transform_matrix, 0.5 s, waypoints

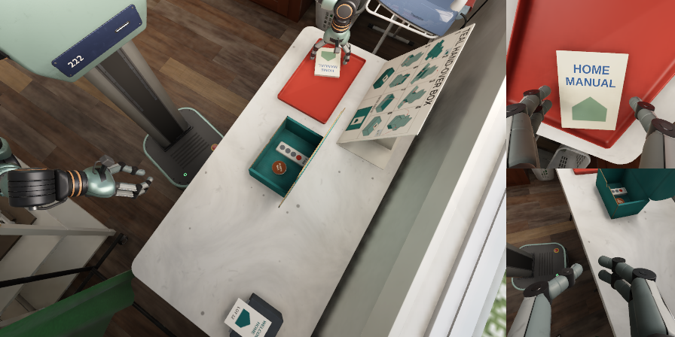R 365 -170 214, 17 56 -81, 98 -9 15, 22, tips 0 -21 146, 12 19 146, -12 19 146. L 414 641 35, 2 1 -100, -80 -60 -2, 115, tips 0 66 146, 12 -65 146, -12 -66 147. Base. Camera 716 -44 853, -22 17 -96, 70 71 -4
right matrix: -0.007 0.985 0.173 0.365 0.822 -0.093 0.562 -0.170 0.570 0.146 -0.809 0.214; gripper: 0.022; thumb: 0.000 -0.021 0.146; index: 0.012 0.019 0.146; middle: -0.012 0.019 0.146
left matrix: 0.596 -0.803 0.015 0.414 -0.803 -0.596 0.008 0.641 0.003 -0.017 -1.000 0.035; gripper: 0.115; thumb: 0.000 0.066 0.146; index: 0.012 -0.065 0.146; middle: -0.012 -0.066 0.147
base: 0.000 0.000 0.000

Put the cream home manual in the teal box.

right matrix: -0.007 0.985 0.173 0.365 0.821 -0.093 0.563 -0.171 0.571 0.145 -0.808 0.214; gripper: 0.023; thumb: 0.000 -0.021 0.145
left matrix: 0.597 -0.802 0.015 0.414 -0.802 -0.597 0.008 0.641 0.002 -0.017 -1.000 0.017; gripper: 0.091; thumb: 0.000 0.054 0.145; index: 0.012 -0.052 0.146; middle: -0.012 -0.054 0.146
